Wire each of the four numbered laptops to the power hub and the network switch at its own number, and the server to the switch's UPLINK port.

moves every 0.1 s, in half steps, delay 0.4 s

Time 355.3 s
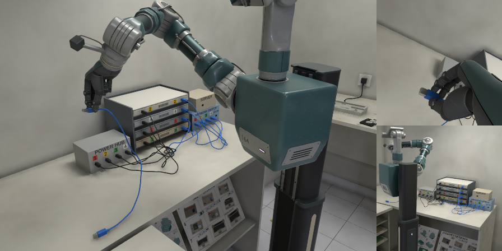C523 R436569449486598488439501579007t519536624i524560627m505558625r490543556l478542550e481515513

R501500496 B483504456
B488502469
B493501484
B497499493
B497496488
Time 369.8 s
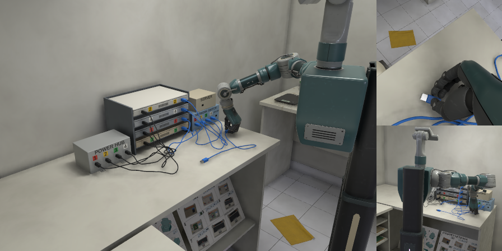C523 R551657609470589534583542463004t515538623i523556625m506557625r490540565l479539559e615571590

Rt500497501m500500501
hold
hold
Rm500501500
Rt500503499i500495500m500495500
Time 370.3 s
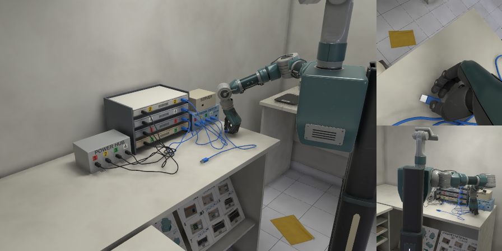C523 R551657609470589534583542463012t515533625i524560625m506559625r490540566l478539560e615571590

hold
Ri500495500m500495500
R501500498i500494500m500500499
Rt500505498i500498499m500497498
Rt500508498i499498498m500496498r500500498l500500498
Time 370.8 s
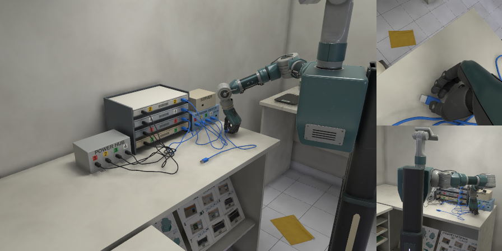C523 R551657609470589534583542463009t515533625i524558626m506557626r490540566l478539560e615571590

Rt501508498i499499498r500500497
Rt501508498l501500497
Rt501508498i500498500m499495498r500501498l501501498
Rt500509498m499494498r500501498l501501498
Rt501511497i499497500r500501498l500501498
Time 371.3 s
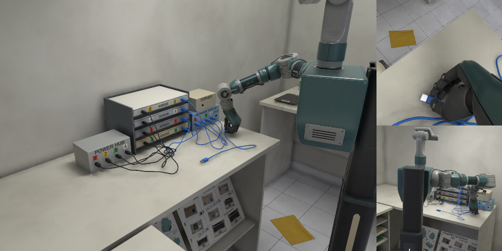C523 R551657609470589534583542463003t515535624i523552624m506555625r490540565l478539559e615571590

Rt501512496i499497499m500494497r500501497
Rt501513495m500493496l500500498
R501500498497500495500t501512496i500498499m500494497l500500499
R499500497494500487500t500506498i500503500m500499499r500500502l500500501
R499500497494500485500t500499500i501508501m500505500r499501504l500499504
Rt500497500i501509501m500507500r499500504l500500503
